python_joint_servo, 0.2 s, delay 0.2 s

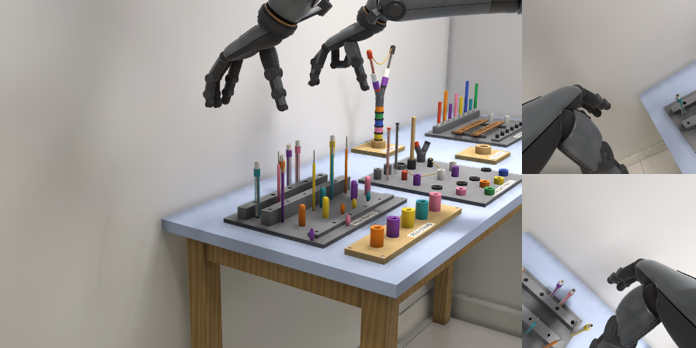R joints 15 50 -25 92 32 -51 29, 622 -370 245, 3 -3 -100, 100 -1 3, 96, tips 17 -13 122, 29 106 123, 6 107 125, -13 41 67. L joints 74 40 -86 84 -133 57 -104, 606 30 272, 0 0 -100, -100 0 0, 96, tips 17 13 122, 29 -106 124, 6 -107 125, -18 -107 121. Torso joints 888. Camera -12 1062 491, 48 -83 -28, -87 -50 -1
right.servo_j([0.254, 0.865, -0.433, 1.605, 0.557, -0.889, 0.509])
right.gripper.move(0.096)
right.move_thumb(0.017, -0.013, 0.122)
right.move_index(0.029, 0.106, 0.123)
right.move_middle(0.006, 0.107, 0.125)
right.move_ring(-0.013, 0.041, 0.067)
left.servo_j([1.299, 0.704, -1.500, 1.465, -2.327, 0.992, -1.810])
left.gripper.move(0.096)
left.move_thumb(0.017, 0.013, 0.122)
left.move_index(0.029, -0.106, 0.124)
left.move_middle(0.006, -0.107, 0.125)
left.move_ring(-0.018, -0.107, 0.121)
torso.move(0.888)

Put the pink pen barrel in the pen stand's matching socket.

right.servo_j([0.300, 0.787, -0.437, 1.567, 0.574, -0.918, 0.429])
left.servo_j([1.299, 0.703, -1.500, 1.465, -2.328, 0.992, -1.809])
